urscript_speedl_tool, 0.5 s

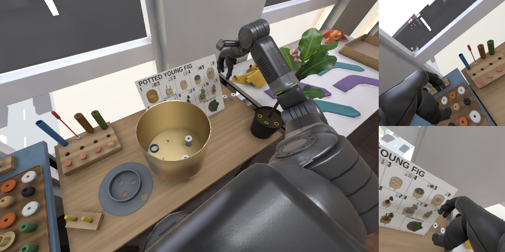R 163 422 615, 2 100 -5, -31 6 95, 46, tips 15 16 124, 24 77 126, 6 77 125, -10 40 66, -21 39 59. L -546 354 128, 0 100 -1, 58 -1 -82, 46, tips 15 -17 124, 24 -77 126, 7 -77 126, -10 -40 66, -22 -39 59. Base. Head -36 52. Camera 678, 1 80 60, 100 -1 0

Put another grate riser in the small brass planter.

speedl(in_tool([-0.138, 0.131, 0.143, 0.16, 0.02, 0.09]), a=5) # right
rq_move(133) # right
set_thumb([0.000, 0.000, 0.000]) # right
set_index([0.000, 0.000, 0.000]) # right
set_middle([0.000, 0.000, 0.000]) # right
set_ring([0.000, 0.000, 0.000]) # right
set_little([0.000, 0.000, 0.000]) # right
speedl(in_tool([0.000, -0.001, 0.001, 0.00, 0.00, 0.00]), a=5) # left
rq_move(135) # left
set_thumb([0.000, 0.000, 0.000]) # left
set_index([0.000, 0.000, 0.000]) # left
set_middle([0.000, 0.000, 0.000]) # left
set_ring([0.000, 0.000, 0.000]) # left
set_little([0.000, 0.000, 0.000]) # left
set_base([0.000, 0.000, 0.000])
set_head([0.00, 0.00])
